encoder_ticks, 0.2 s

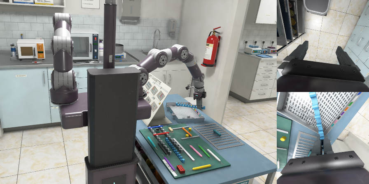R joints 78 57 13 67 -10 32 74, 156 -726 116, -5 -20 -98, 59 -80 13, 11. L joints -7 19 22 114 0 25 7, 386 148 199, 0 0 -100, 0 100 0, 94. Torso joints 831. Base. Camera -1051 273 776, 86 -37 -36, -37 -93 7
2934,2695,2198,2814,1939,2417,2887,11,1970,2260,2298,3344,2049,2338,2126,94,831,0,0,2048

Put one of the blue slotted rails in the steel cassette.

2909,2696,2206,2810,1926,2410,3029,0,1970,2260,2298,3344,2049,2338,2125,94,831,0,0,2048
